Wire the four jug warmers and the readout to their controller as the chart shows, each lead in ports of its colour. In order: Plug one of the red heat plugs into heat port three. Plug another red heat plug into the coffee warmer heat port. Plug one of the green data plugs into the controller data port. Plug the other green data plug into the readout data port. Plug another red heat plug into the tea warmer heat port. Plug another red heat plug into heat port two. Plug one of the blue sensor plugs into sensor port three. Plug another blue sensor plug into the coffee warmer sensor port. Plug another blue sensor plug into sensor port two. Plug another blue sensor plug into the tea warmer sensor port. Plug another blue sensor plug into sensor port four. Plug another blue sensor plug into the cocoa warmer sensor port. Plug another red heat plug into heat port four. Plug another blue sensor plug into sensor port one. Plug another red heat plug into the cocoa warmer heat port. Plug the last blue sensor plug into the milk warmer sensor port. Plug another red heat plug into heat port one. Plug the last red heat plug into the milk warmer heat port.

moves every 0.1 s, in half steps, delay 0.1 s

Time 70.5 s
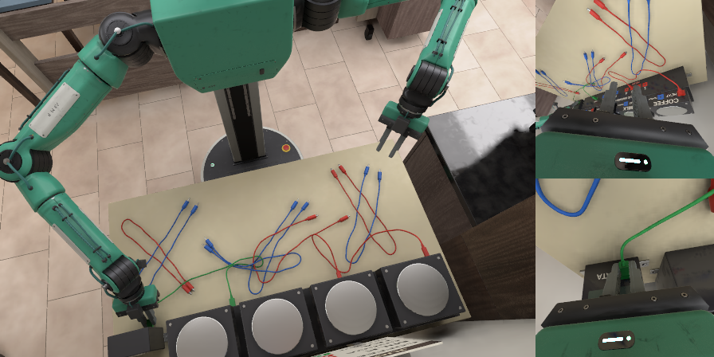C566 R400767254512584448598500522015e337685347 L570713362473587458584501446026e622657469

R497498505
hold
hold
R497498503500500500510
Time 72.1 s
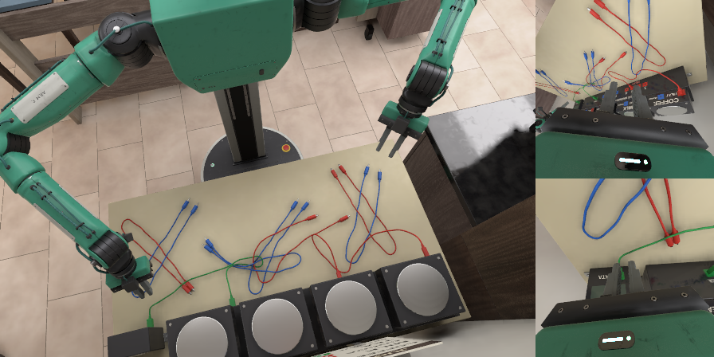C566 R400757276516591461592500539013e326676355 L570713362473587458584501446026e622657470

R557504562519476508500
R556504558517476508500
R546502550515480507500
R532500538511486507500
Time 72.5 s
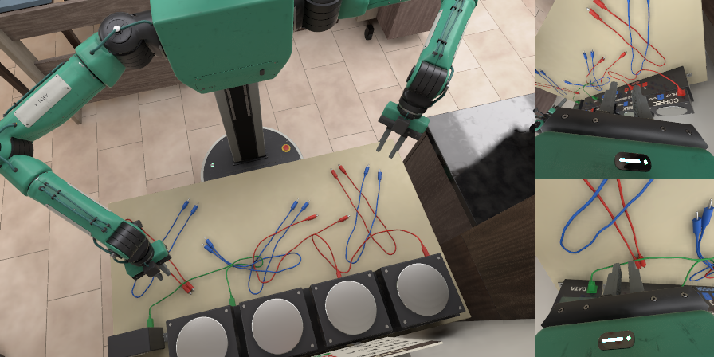C566 R411758288516596476584500555013e329676352 L570713362473587458584501446026e622657470

R517500522
hold
hold
hold
R502524502
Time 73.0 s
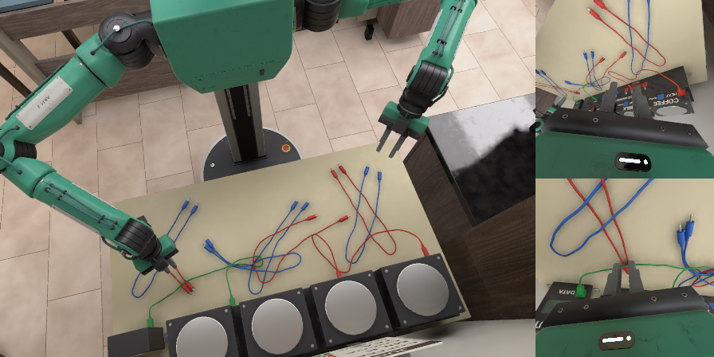C566 R415758292515597480581500558013e331677350 L570713362473587458584501446026e622657470

R503550505
R503562505
R500560502
R500546502e514516491
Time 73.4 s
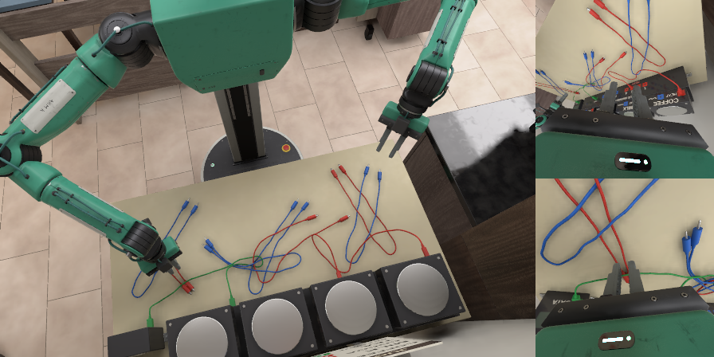C566 R415767292515597480581500558013e333681349 L570713362473587458584501446026e622657470

R499528504
R500510502
hold
R500502502500500500487
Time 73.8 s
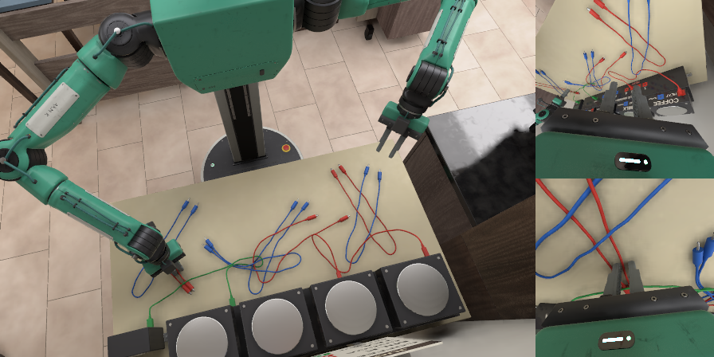C566 R415774292515597480581500558013e335683348 L570713362473587458584501446026e622657470

hold
hold
hold
hold
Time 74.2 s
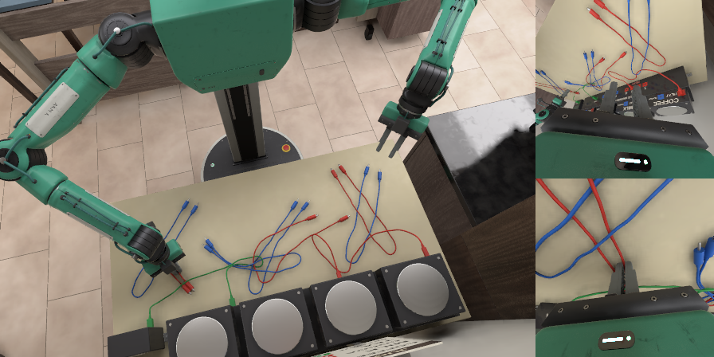C566 R415774292514597480581500558003e335683348 L570713362473587458584501446026e622657470

hold
R501500506
R504494519500504500500
R506490534500510500500
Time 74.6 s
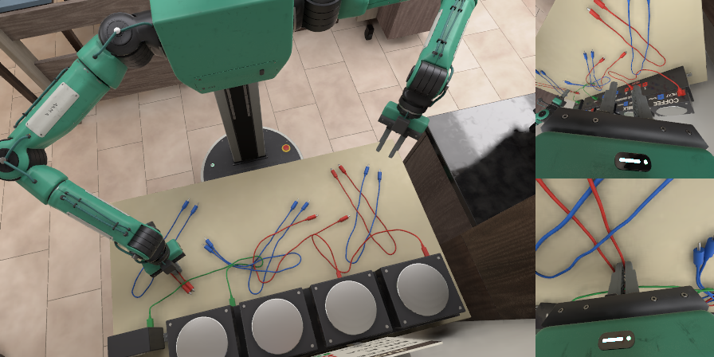C566 R415774292514597480581500558003e335683348 L570713362473587458584501446026e622657470

R509488543500514500500
R510494547500514500500
R508500547500514500500
R507502541500512500513
